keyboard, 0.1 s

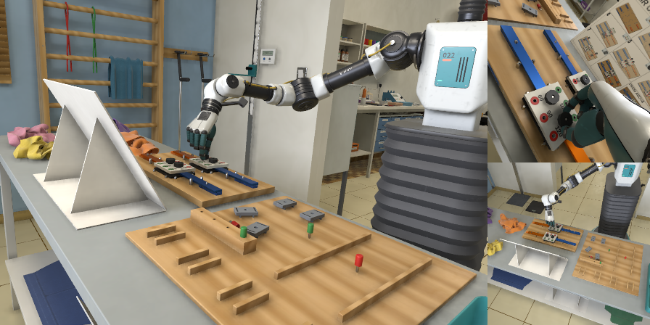R -107 257 1103, 0 100 0, -35 0 -93, 9, tips 9 31 124, 20 65 125, 6 45 70, -10 42 62, -22 40 56. Base. Camera 315, 2 24 97, 100 -7 0

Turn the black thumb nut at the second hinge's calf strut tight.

> x9
